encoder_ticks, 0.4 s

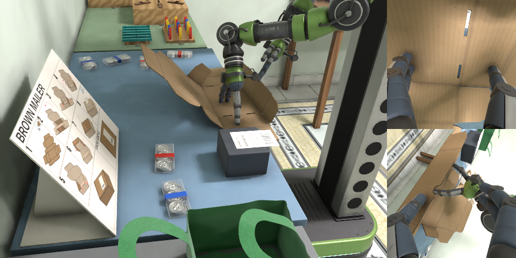R joints -47 -35 105 -19 -41 -2, 309 -7 904, 62 70 -37, -3 49 87, 94, tips 0 -55 145, 12 56 146, -12 56 146. L joints -28 7 69 -34 -97 -56, 440 104 816, 2 0 -100, -8 100 0, 126, tips 0 75 145, 12 -75 146, -12 -74 146. Torso joints 784. Base. Camera 722 1138 1416, -13 -83 -54, -99 14 2
1509,1654,3242,1827,1576,2021,94,0,-55,145,12,56,146,-12,56,146,1735,2126,2831,1663,942,1416,126,0,75,145,12,-75,146,-12,-74,146,784,0,0,2048

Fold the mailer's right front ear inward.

1545,1639,3255,1926,1464,1843,95,0,-57,145,12,56,147,-12,56,147,1729,2130,2809,1655,952,1423,118,0,71,146,12,-68,148,-12,-72,147,783,0,0,2048
